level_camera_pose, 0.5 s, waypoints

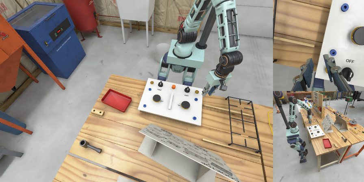R 401 723 458, 0 100 0, -99 0 -17, 30. Base. Camera 1717, -5 82 56, 100 6 0
R600681364500600500401500483030 B500500500

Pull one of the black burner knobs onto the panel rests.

R577680383500600500405500530030
